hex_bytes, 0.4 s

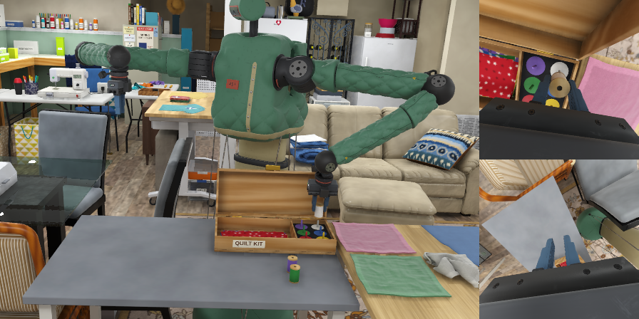R -455 363 1876, 0 100 0, 23 0 97, 20. L 348 702 1785, -1 98 21, 100 0 3, 33. Base. Camera 836, 1 28 96, 100 -5 0

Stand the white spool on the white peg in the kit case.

7FF7FA802800800800D21839812889800800800BB2800800800
